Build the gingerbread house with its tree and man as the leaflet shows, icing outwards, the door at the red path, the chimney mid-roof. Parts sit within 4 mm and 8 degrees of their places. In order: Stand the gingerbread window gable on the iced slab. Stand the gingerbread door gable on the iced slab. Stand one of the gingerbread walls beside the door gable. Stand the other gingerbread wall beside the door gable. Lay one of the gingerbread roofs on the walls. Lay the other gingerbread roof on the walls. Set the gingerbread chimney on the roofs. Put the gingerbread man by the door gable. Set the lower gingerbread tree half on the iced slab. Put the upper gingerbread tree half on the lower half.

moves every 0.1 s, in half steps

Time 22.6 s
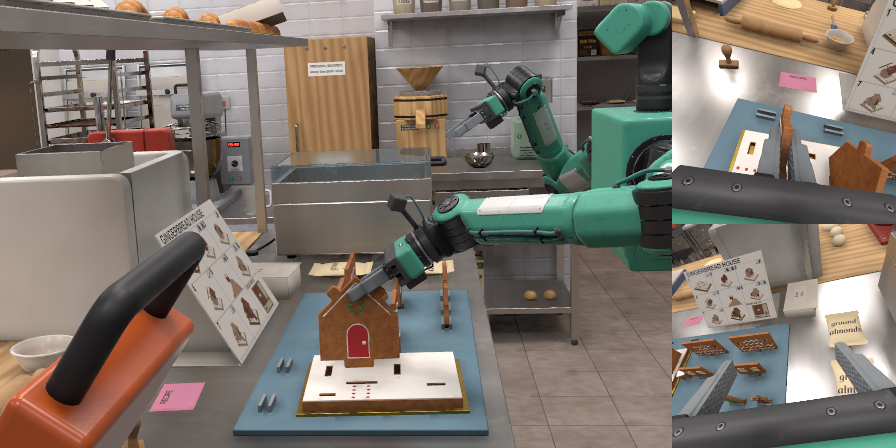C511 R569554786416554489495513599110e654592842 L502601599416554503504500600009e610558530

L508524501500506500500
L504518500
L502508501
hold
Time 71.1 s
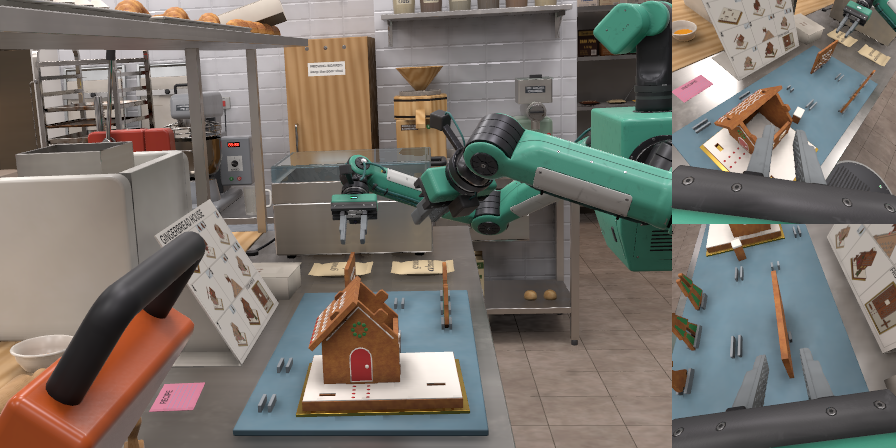C511 R505613758491566426401500512036e597607810 L532567591460557572587499549022e639563523

R503512499
R502526495
R503534493
R501538492501498498500
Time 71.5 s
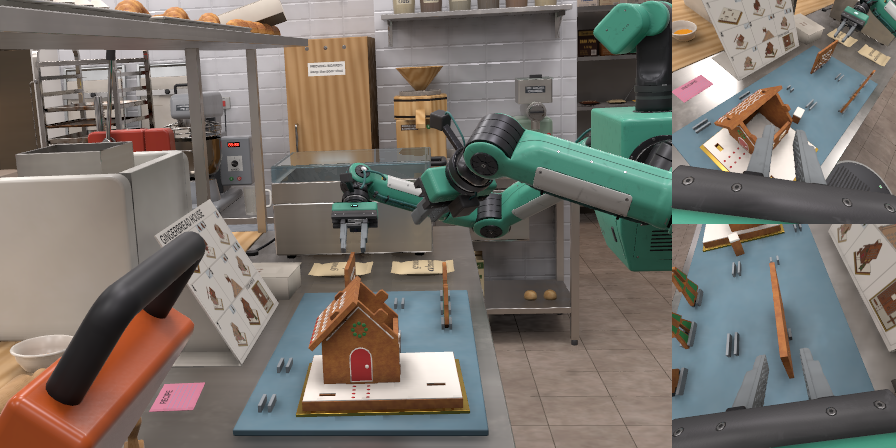C511 R505619757492566426401501512036e598609810 L532567591460557572587499549022e639563523

R502542490
R502540490
R501536492
R501530494
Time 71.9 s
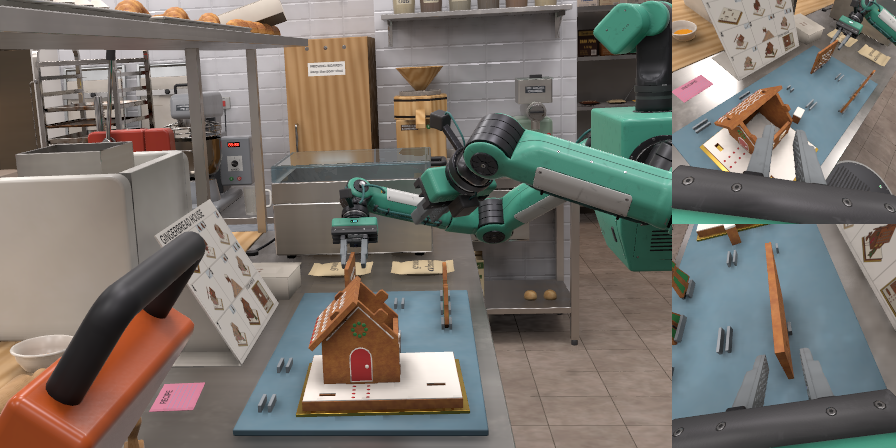C511 R505628754493567426401501511036e599612808 L532567591460557572587499549022e639563523

R502520496
R501512498
R503506499
hold
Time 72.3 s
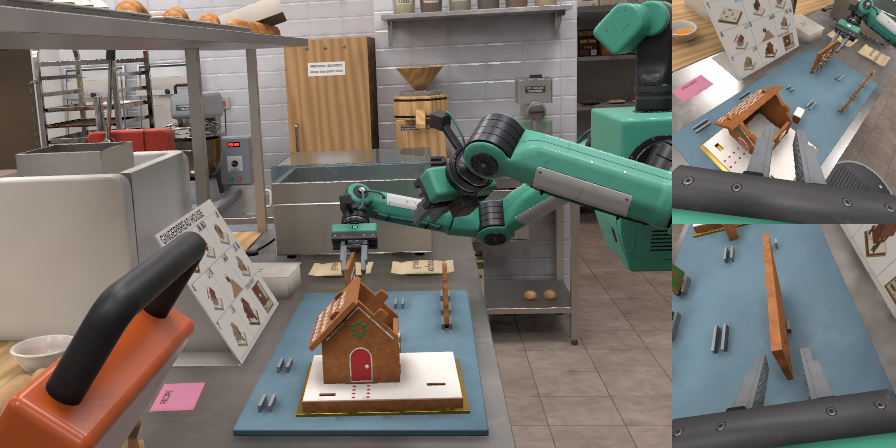C511 R505631753493567426401501511036e599613807 L532567591460557572587499549022e639563523

hold
R501498503499500502464
hold
hold
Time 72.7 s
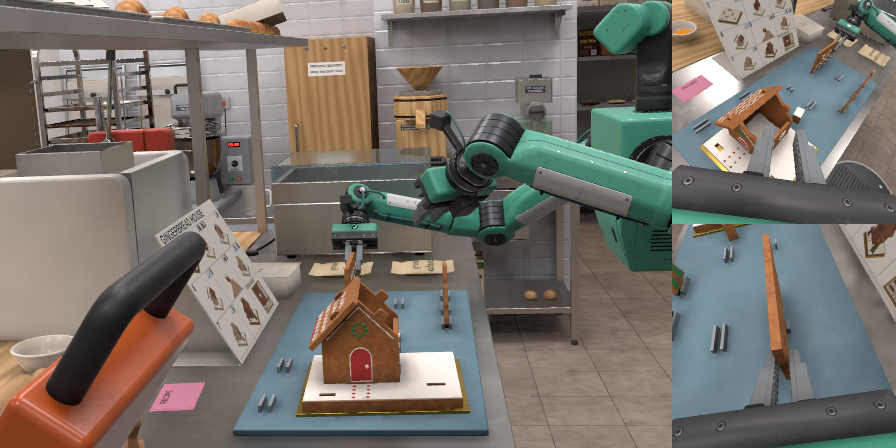C511 R505631754492566426401500511009e599613807 L532567591460557572587499549022e639563523

hold
hold
R504496502
R504490502
R502482501
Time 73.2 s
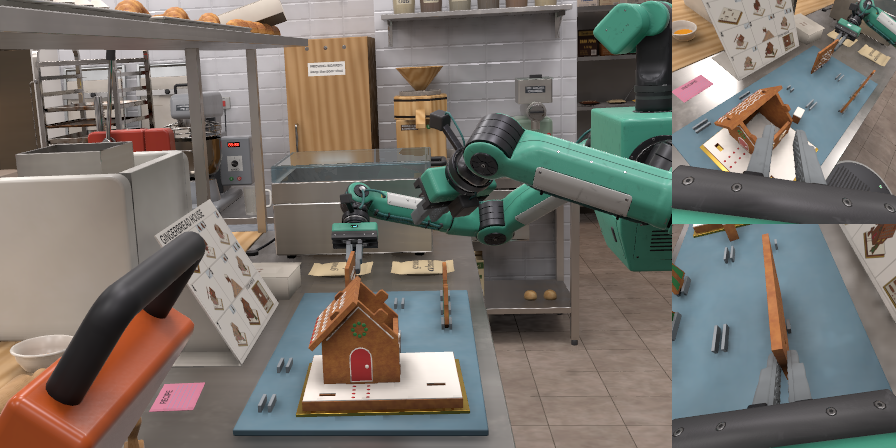C511 R505630754492567426401500511009e599613807 L532567591460557572587499549022e639564523

R502474501
R504468502
R504466502
R502472501498500499500e492496494
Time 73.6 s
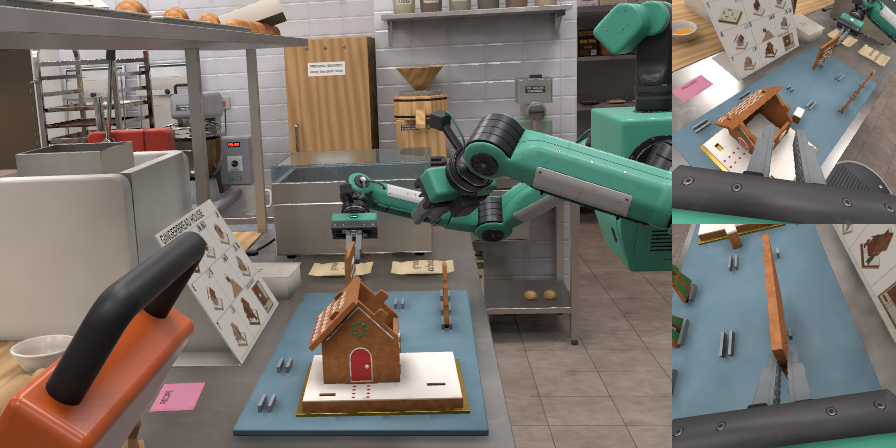C511 R505624754492567426401500511009e598611808 L532567591460557572587499549022e639563523

R502480501
hold
hold
hold
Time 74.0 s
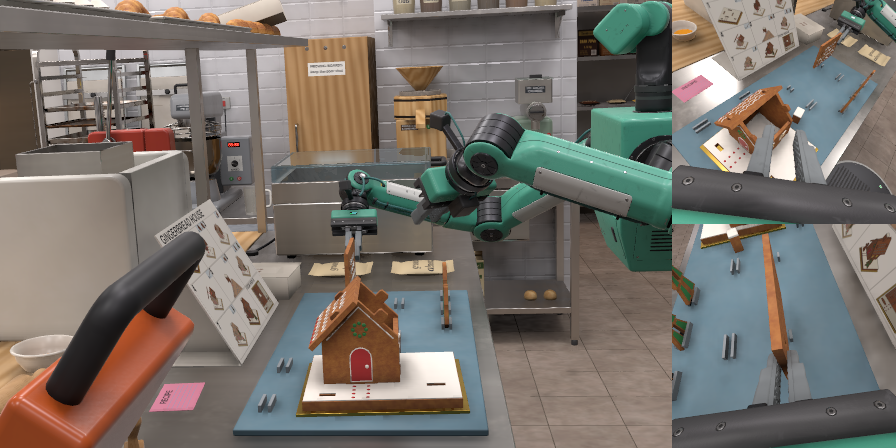C511 R505622754493567426401501511009e597611808 L532567591460557572587499549022e639564523

R505484489498500499500
R508470473498500495500
R511456455498498490500 L502498501
R515446441498498490500
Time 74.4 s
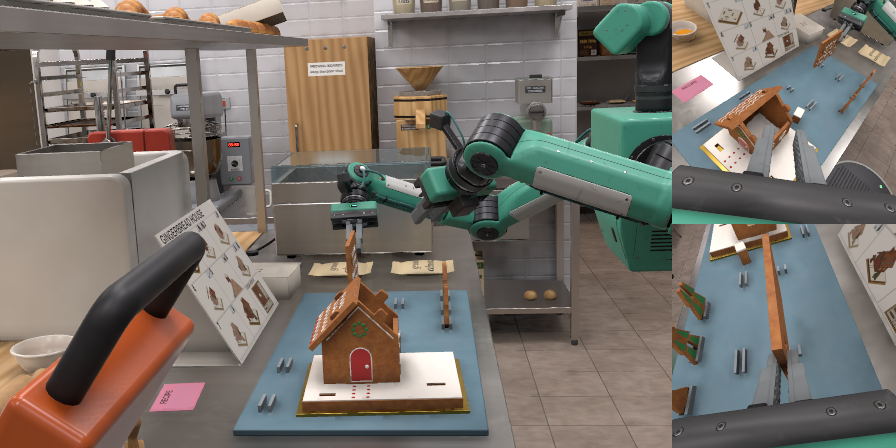C511 R506615746496566425401506510009e595609806 L532567591460557572587499549022e639564523

R517440429497498488500
R518434420496498485500
R517436418497498483500
R519440414498498484500e456482452
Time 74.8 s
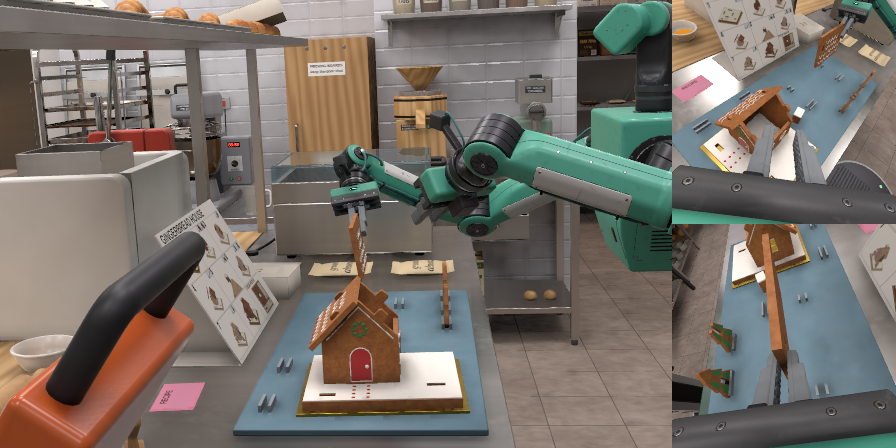C511 R509602728505565424402518509009e587605800 L532567591460557572587499549022e638563523

R520446410497498483500e458486446
R519450408497498483500e459486444
R520460406497498483500
R519468403495498482500
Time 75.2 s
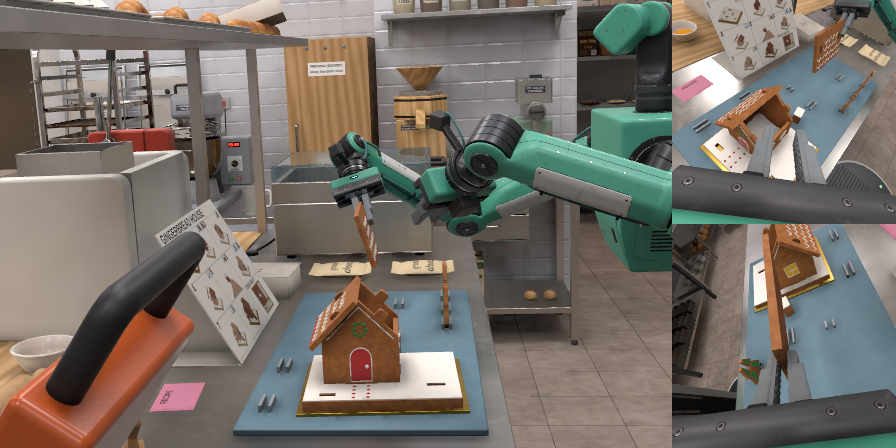C511 R513592706514562423405531507009e578602788 L532567591460557572587499549022e638564523

R519478399496498480500
R519486399497498481500
R522496398497498481500
R522500398496498480500e480504423
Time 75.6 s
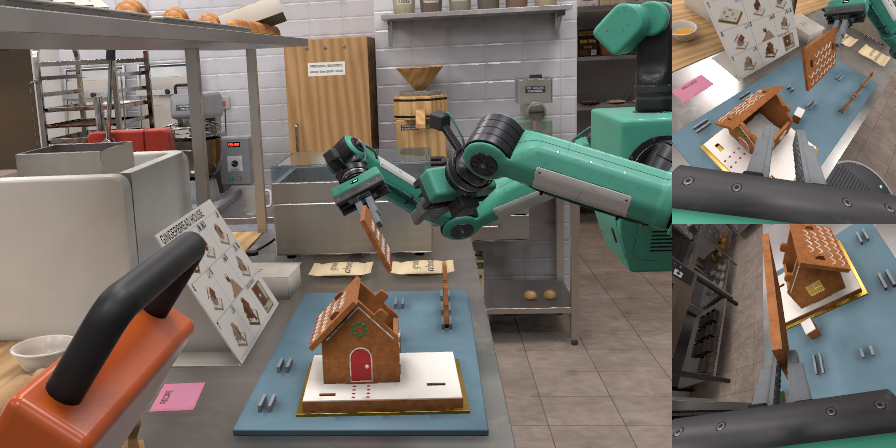C511 R516591683525558423411545505009e572601774 L532567591460557572587499549022e638564523

R519504399495498482500e483506420
R518510401497498483500e487504422
R518516401497498481500
R518522401496498480500
